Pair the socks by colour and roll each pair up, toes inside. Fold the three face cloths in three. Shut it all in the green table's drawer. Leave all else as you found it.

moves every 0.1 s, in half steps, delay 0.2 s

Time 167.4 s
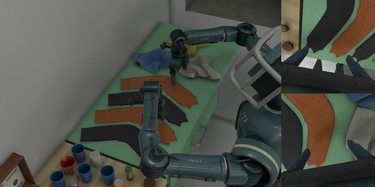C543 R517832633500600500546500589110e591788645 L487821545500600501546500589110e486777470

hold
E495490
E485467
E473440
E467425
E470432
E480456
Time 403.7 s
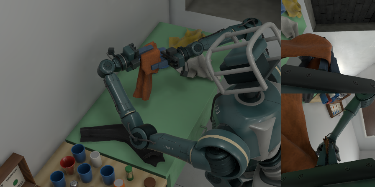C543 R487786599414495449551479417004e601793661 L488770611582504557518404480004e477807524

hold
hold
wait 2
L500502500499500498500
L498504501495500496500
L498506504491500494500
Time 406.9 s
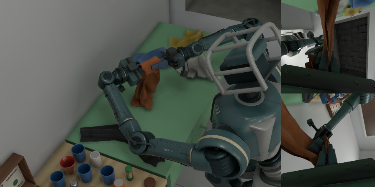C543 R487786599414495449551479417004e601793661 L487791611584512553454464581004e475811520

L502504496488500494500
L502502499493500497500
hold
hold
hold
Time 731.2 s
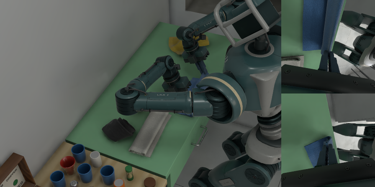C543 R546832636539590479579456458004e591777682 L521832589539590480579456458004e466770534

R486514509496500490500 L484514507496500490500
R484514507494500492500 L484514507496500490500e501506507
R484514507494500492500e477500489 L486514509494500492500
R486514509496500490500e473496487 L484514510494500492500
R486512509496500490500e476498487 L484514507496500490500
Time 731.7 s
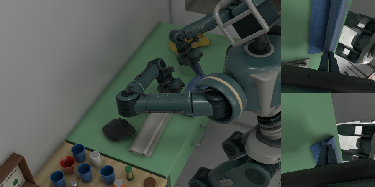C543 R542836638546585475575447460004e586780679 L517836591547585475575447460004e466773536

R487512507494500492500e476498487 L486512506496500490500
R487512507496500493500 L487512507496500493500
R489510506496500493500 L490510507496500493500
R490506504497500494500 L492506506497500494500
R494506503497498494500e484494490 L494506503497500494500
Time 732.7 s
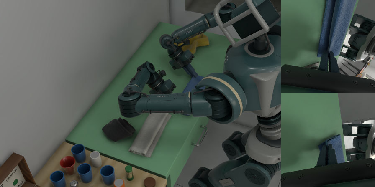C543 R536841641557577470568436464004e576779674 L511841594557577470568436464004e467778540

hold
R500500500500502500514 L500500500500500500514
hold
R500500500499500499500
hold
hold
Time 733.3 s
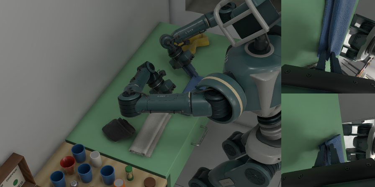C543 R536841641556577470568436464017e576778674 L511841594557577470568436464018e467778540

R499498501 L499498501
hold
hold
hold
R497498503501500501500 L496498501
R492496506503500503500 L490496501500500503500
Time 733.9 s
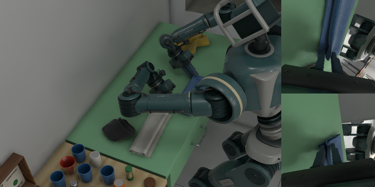C543 R536841642557576470568436464018e576778674 L511841594557577470568436464018e467778540

R486490509503500506500 L484490504503500506500
R483484511504500507500 L482484507506500508500
R482480513506500511500 L480480509506500511500
R483476511507500516500 L480476509506500514500
R489474511507500516500 L484474507507500516500
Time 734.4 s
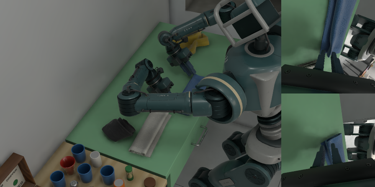C543 R533838644553580472571440462018e575777674 L508838595553580472571440462018e467776539

R493474510509502514500 L487476507509502514500
R496476510509502514500 L489478509509502514500
R497478511509502514500 L490478510509502514500
R499478516509502514500 L492476511509502514500
R500478517507502516500 L493476513507502516500
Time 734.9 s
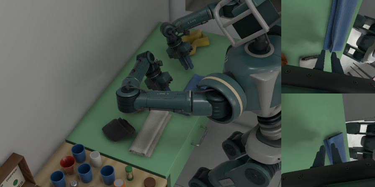C543 R530831647541589478578454458018e579771677 L504831598541589478578454457018e466770538

R501478516507502516500 L497478514507502516500
R503478517507502513500 L499480516509502514500e501474504
R503480517507500513500 L500482514507502513500
R503484514506500511500 L499484513506500511500
R503488511504502507500 L501488510504500507500
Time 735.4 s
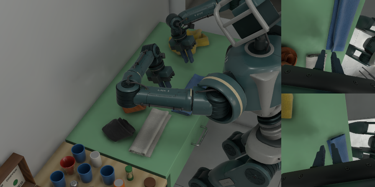C543 R531825651528595484582468453018e587765681 L502825601528595485582468453018e466764538

R501494507 L501492507501502504500
R501498504501500501500
hold
hold
hold
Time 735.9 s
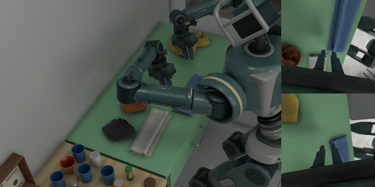C543 R531823654523597487584474452018e590763682 L503823603523597487584474452018e467761540

hold
hold
L500500497
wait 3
R499498501500502500512
R499498504500504503500
R497498511500508503500
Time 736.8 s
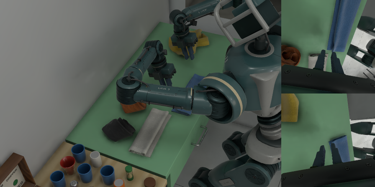C543 R531823654523597487584474452018e591763682 L503823603523596487584474452018e467761540

R497496517501512504500
R496496524501516504500
R494494528501520504500
R493494533503524506500
R490492538504528507500
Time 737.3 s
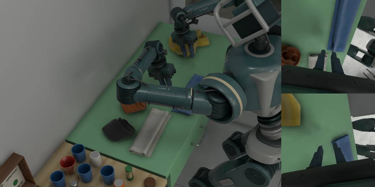C543 R531822657519597486580477444030e593763683 L503823603523596487584474452018e467761540

R490492544504532507500
R490494544503532508500
R490496547504532510500
R489496545504532510500
R489496545503534508500
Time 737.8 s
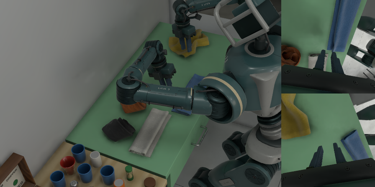C543 R528820668508598485563483424030e598763685 L503823603523596487584474452018e467761540

R487498544504534507500e513490501
R489498545506534508500e514494503
R490496544504532510500e516502504
R489500542503532508500e511502503
R487502544504534507500e507502501
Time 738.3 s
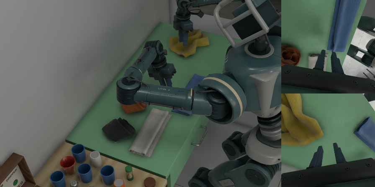C543 R525819680496599488536491407030e603762686 L503823603523596487583474452018e467761540

R489500542504534507500e504500501
R489500542503534506500e500500500
R489502542504534504500e496496499
R489504540504532501500e492496497
R490504541504532501500e492498497
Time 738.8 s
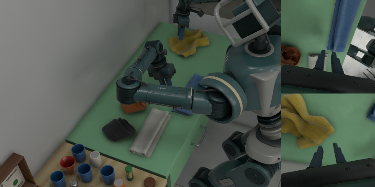C543 R522819692486599494506495400030e604762686 L503823603523596487584474452018e467761540

R489504542503534503500e492502497
R487506541503534503500
R489508540504534501500
R489510540504534501500
R487510538503534503500
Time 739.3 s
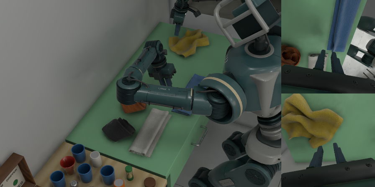C543 R519820704483599502474497404030e601762686 L503823603523596487584474452018e467761540

R489510537503532503500
R492510534504530501500
R492510531504528501500
R492508525503522503500
R493506518501518501500
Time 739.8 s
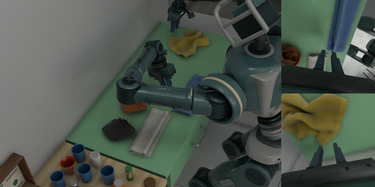C543 R516823714484598510445499416030e596764684 L503823603523596487584474452018e467761540

R496506516501514501500
R497504511501508501500
R499502507500504500500
hold
hold
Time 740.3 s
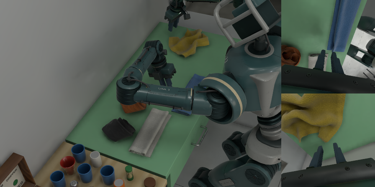C543 R514825719484598514433500426030e592765683 L503823603523596487584474452018e467761540

hold
hold
R507506484499496496500
R515512467496490493500
R522518457491484489500
R527524450489480486500
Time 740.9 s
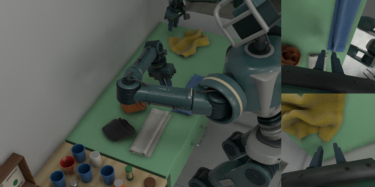C543 R515826718486598513433500426030e592765683 L503823603523596487584474452018e467761540

R525526449489480486500
R524526453490480487500
R518522465491482489500
R513518476494486492500
R504510487497492494500
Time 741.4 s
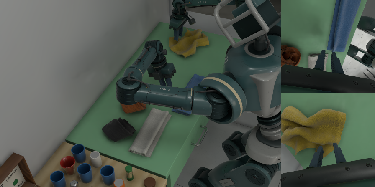C543 R521832706496600503447500415030e596766684 L503823603523596487584474452018e467761540

hold
R500500500
hold
R501502499500500500490
R503508489
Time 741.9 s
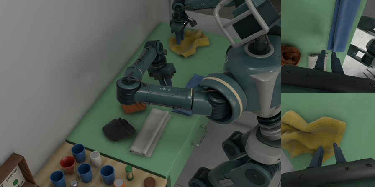C543 R523834702500600500453500412030e595767684 L503823603523596487584474452018e467761540

R506514480
R508518477
R508518480
R504510487
hold
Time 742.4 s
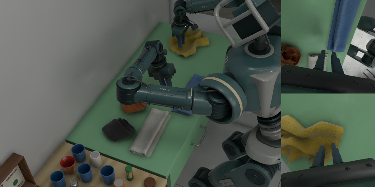C543 R524837698500600500453500412020e597768685 L503823603523596487584474452018e467761540

R500500500
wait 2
R500504500
R500506500
R500510500
R500514500
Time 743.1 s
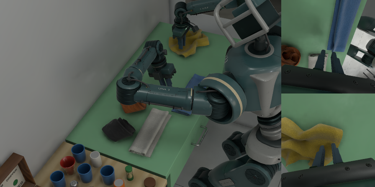C543 R525839697500600500453500412020e597769685 L503823603523596487584474452018e467761540

R500518500
R500518500
R500516500
R500514500
R500512500
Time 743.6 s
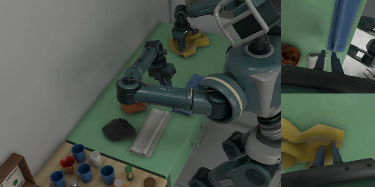C543 R525843697500600500453500412020e597771685 L503823603523596487584474452018e467761540

R500510500
hold
hold
R500502497 L500500500501500501522
R497502494 L499500499
R494502489 L496500496
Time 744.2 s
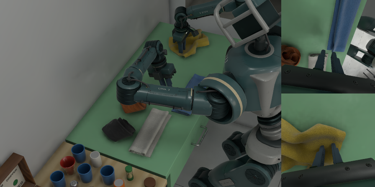C543 R525845697500600500453500412021e597772685 L503823603523596487584474452018e467761540

R491502483 L494498492501502501500
R489502477 L494498489
R486502472 L493496487504502501500
R484504465 L489496486506504503500
R483504460 L489496483504504504500
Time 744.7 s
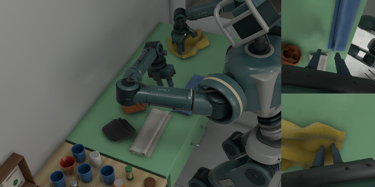C543 R523845694500600500453500412020e595772684 L502822601521597488583476451040e466761538

R481504459 L490496484503504503500
R480504458 L489496486503504503500
R480504458e480494492 L487496485504504504500
R480504458 L487496485504504504500
R479504456 L489496486504506504500
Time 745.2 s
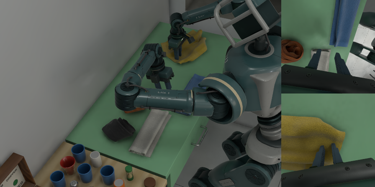C543 R518845684500600500453500412020e591772683 L499821597518598491582480447040e466761531

R480504458 L489496486504504504500e500492477
R481504456 L489496486504504501500e501490479
R481504456 L490496487504504501500e501494479
R480504458 L490498487504504504500e501500482
R480504458 L489496489504504504500
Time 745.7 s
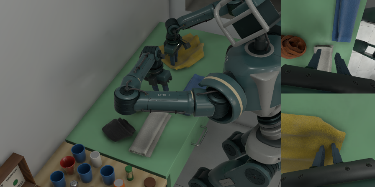C543 R513845673500600500453500412020e585771680 L495820593514599495581485443040e466759525

R480504458 L490496490504504504500
R480504458 L490496490504504504500
R483504458 L490496490506506503500
R483504458 L490498490506506503500
R480504458 L489498492504504501500
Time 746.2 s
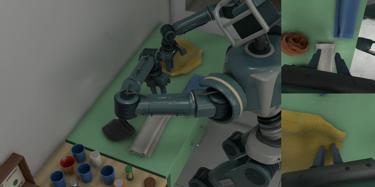C543 R507845662500600500453500412020e578771676 L493819590510599499579491439040e466759519

R480504458 L490498493504504501500
R480504458 L490498493504504504500
R481504459 L490498493504506504500
R483504463 L491498494504504501500
R484504468 L492498497504504501500
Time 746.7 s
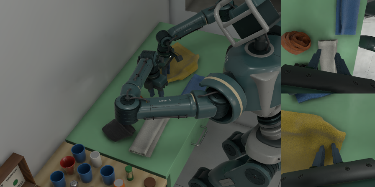C543 R502845651500600500453500412020e572772672 L490818588508600503576496435040e466759514

R487504473
R491504480 L496500499501502501500
R494504486
R496504490 L499500499
hold
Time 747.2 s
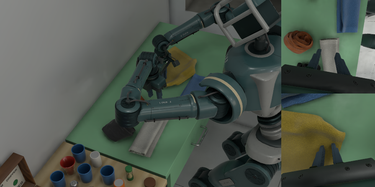C543 R498845643500600500453500412020e567773668 L488818587506600506574499432040e467760511

hold
hold
R501498499500500500520 L497500503
R500492500500498500500 L497500508
R499480501 L494500517
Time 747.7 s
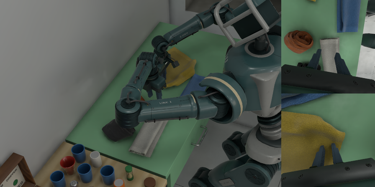C543 R498845642500600500453500412022e566773667 L488818586506600506574500432040e467760511

R501468504500496500500 L493500524
R504466507500492500500 L490500533501502501500
R506472511500488500500 L490500541501504501500
R510476521500482500500 L488502550499506501500
R516482530500478500500 L488502555499506501500
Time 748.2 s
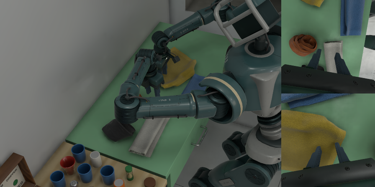C543 R498838643500600500457500410040e567769668 L486818593506600506573500432040e466760516

R520486540500476500500 L490502558499504501500e500492559
R524488547500474500500 L490504558499504501500
R527490552499472499500 L490504558500506503500
R530494555499474499500 L492504557500506503500
R530496555500474500500 L492504557500504503500
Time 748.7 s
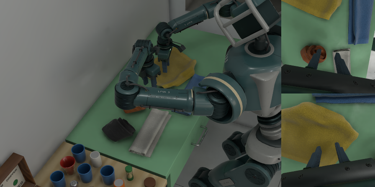C543 R504834653500600500479500402040e574767673 L483818608505600504569499428040e466759531

R529496554500474500500 L493504555499504501500
R526496548500474500500 L496508555499506501500
R524500544500474500500 L496512555500506503500
R521502541500474500500 L495514554500504503500
R520502540500474500500 L496514555499504501500
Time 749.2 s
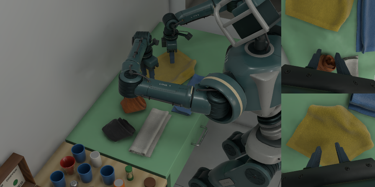C543 R511833667500600500504500400040e584766680 L482820624504600502566499424040e469760547

R520502540500474500500 L497518554499506501500e523506551
R521504538501474499500 L497522554e526506554
R520506537501474499500 L497524554500504503500
R520506537500474500500 L497528554500506503500
R520508537500474500500 L500530554500506503500
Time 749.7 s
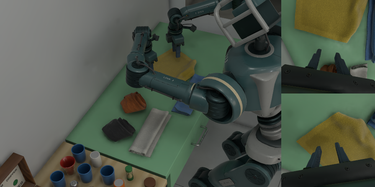C543 R517833678500600500529500404040e591767683 L481825639503600501562499422040e475762562

R520508534500474500500 L502530552500504503500
R517508528500476500500 L502526547501504501500
R514508525500480500500 L502524541501504501500
R511508520500484500500 L502520533
R509508517500488500500 L503518525499502501500
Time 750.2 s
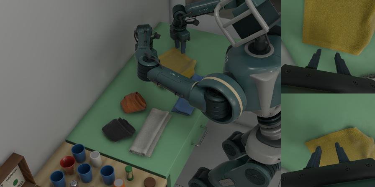C543 R522836687500600500551500414040e596768685 L481833652501600501558500419040e485769577

R504506510500492500500 L500512517
R503502506500494500500 L499506510
L499502504
R500500500
hold
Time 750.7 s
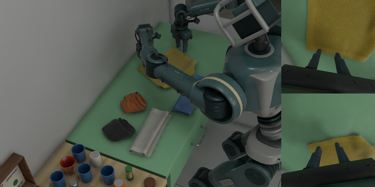C543 R524837691500600500558500419040e598769685 L481836658500600500557499418040e493772584

L500500500
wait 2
R501510496 L500510497
R501520493 L500522494
R501526490 L500528494
R500524492 L500526494500498500500
R501514496 L500516497
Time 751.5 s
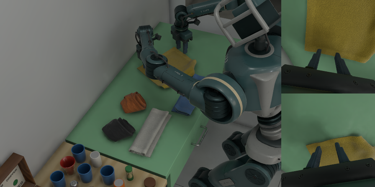C543 R524839690500600500558500419040e598770685 L481839657500600500558500418040e492774584

Re497494500
R500500500
hold
hold
hold
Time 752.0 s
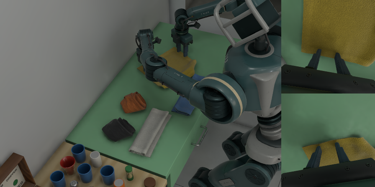C543 R524842689500600500558500419040e598771685 L481842656500600500558500419040e492775583

R500506500 L500506500
R500512500 L500512500
R500514500 L500514500
R500512500 L500512500
R500508500 L500508500
hold
